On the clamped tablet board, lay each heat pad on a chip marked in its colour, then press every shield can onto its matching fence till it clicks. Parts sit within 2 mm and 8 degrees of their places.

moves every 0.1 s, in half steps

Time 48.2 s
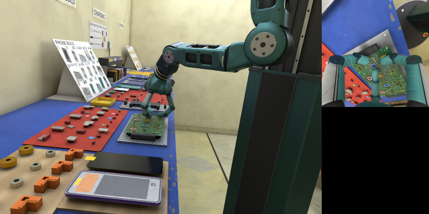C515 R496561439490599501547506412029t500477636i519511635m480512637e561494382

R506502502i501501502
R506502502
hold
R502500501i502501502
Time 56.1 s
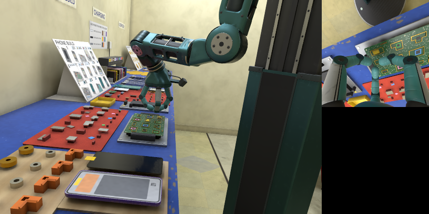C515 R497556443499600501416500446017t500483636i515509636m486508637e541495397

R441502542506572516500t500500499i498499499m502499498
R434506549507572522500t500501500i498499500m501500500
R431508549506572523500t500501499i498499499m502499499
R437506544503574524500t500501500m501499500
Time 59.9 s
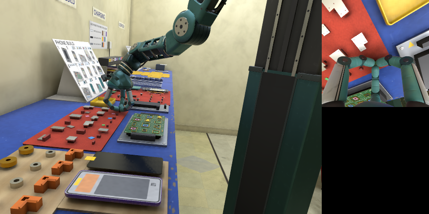C515 R462564461500600500588500547007t500489637i510506637m489506637e520485423

Rt500501498i498499498m502499498
hold
hold
Rt500501499
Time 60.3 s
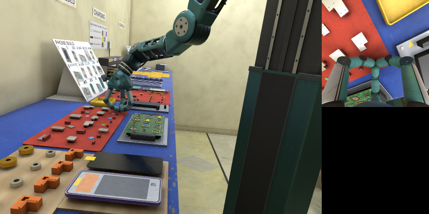C515 R463564461500600500588500547007t500489636i510506636m489506637e520485423

hold
hold
R500492500
R500486500
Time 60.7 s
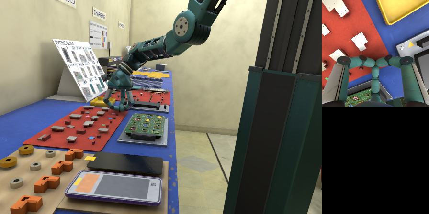C515 R462564461500600500588500547007t500489636i510506636m489506637e520485423

R501480498
R505478496
R512476489
R522478479
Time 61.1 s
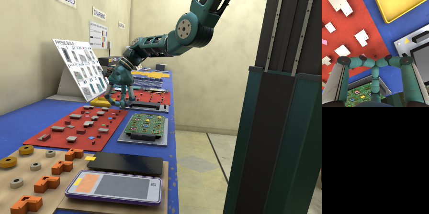C515 R464559460500600500588500547007t500489636i510506636m489506637e523487420

R543482459
R566484441
R579492429
R583498424
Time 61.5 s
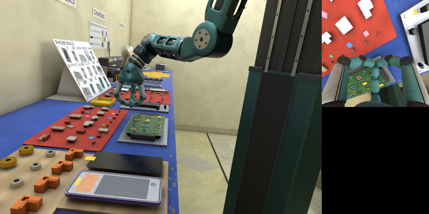C515 R476556448500600501588500547007t500489636i510506636m489506637e536493407

R584500422
R582502425
R578506427
R571510433
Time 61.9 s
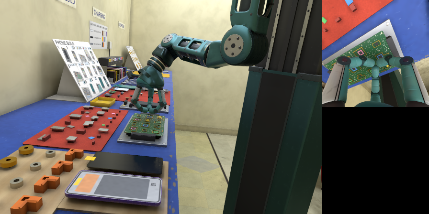C515 R494556432500600501588500547007t500489636i510506636m489506637e551496388

R553510452
R531508470
R512504489
hold
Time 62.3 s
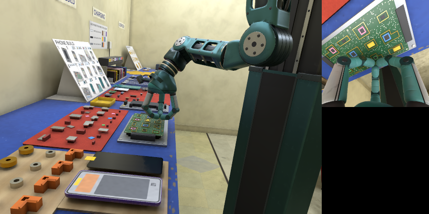C515 R502557424500600501588500547007t500489636i510506636m489506637e558494380

R499500502
hold
R500502500
R497510500
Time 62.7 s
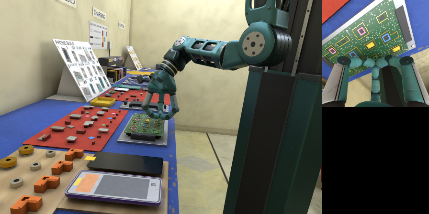C515 R502558425500600500588500547007t500489636i510506636m489506637e557495380

R490518503
R492518504
R496512502
hold
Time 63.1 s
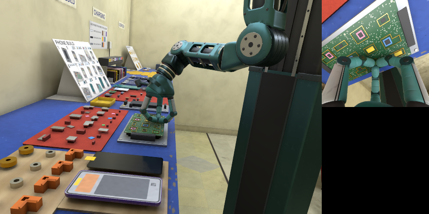C515 R501561425500600500588500547007t500489636i510506636m489506636e557495382

Rt500501500
Rt500501500i499500500m501500500
Rt500499500i501500500m499500500
Rt500498500i501501500m499501500
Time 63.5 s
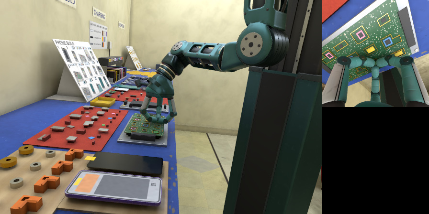C515 R501561425500600500588500547007t500489636i510506636m489506636e557495382

Rt500497500i502501500m498501500
Rt500497500i503502500m497502500
hold
Rm499501500
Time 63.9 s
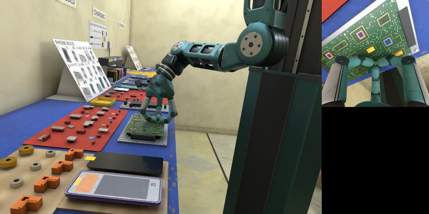C515 R501561425500600500588500547013t500486636i513507636m487508636e557495382

hold
hold
R500494500
R497486500500502500500t500499500i501501500m499501500
R482480505500506500500t500498500
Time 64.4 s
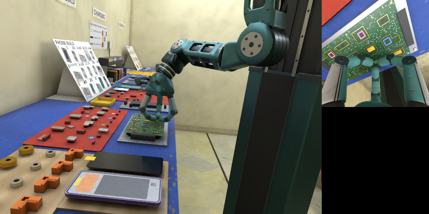C515 R500559425500600500589500546015t500485636i514508636m486508636e557495381

R459478510500510500500
R427482517500516500500
R401490523500522500500
R390494525500526500500
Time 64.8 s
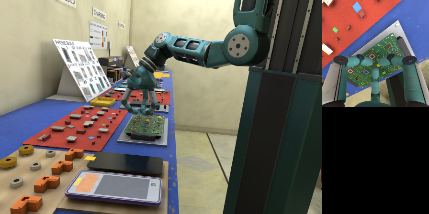C515 R483556429501600500594499534017t500484636i514508636m485508636e551496390

R388498524499526502500
R388500524499526502500
R390500525500526503500
R390498525500526503500
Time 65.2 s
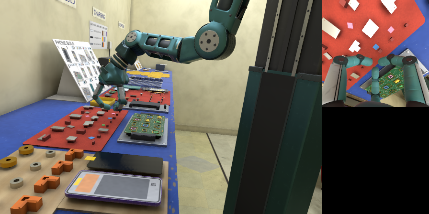C515 R459556434501600500599499514017t500484636i514508636m485508636e534494401

R391502526502526501500
R403514523502522501500
R421528518500518503500
R450526512500512503500
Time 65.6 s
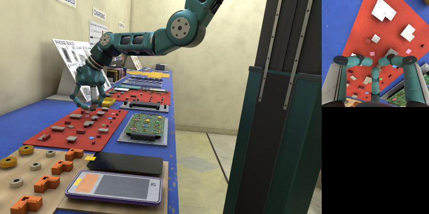C515 R439560439501600500600499499017t500484636i514508636m485508636e515487409

R475516507502506501500
R493508503
hold
hold
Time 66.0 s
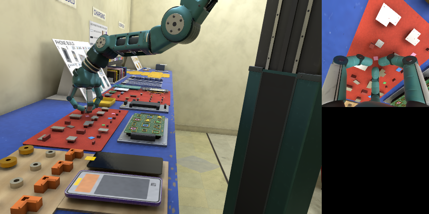C515 R437561439500600500600500497017t500484636i514508636m485508636e511485411

hold
R500514503500502500500
R500528503
R500524500
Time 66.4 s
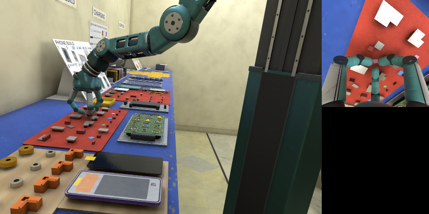C515 R437565440500600500600500497017t500484636i514508636m485508636e510484411

R500514500
R500508500
R500504500
hold
